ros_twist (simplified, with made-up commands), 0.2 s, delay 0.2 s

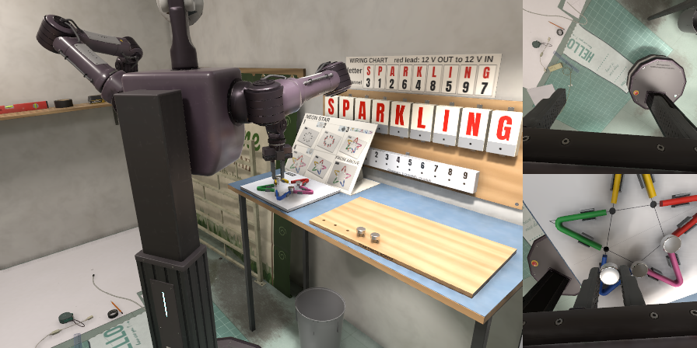R 457 -104 89, -1 0 -100, 62 -79 0, 25. L 327 463 331, 0 0 -100, 0 -100 0, 110. Base. Camera -777 -601 571, 86 40 -33, 40 -91 -5

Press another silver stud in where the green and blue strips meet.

right_twist: {linear: {x: 0.008, y: 0.005, z: -0.024}, angular: {x: 0.00, y: 0.00, z: 0.00}}
right_gripper: {position: 0.000}
left_twist: {linear: {x: 0.000, y: -0.002, z: 0.001}, angular: {x: 0.00, y: 0.00, z: 0.00}}
left_gripper: {position: 0.110}
cmd_vel: {linear: {x: 0.000, y: 0.000}, angular: {z: 0.00}}
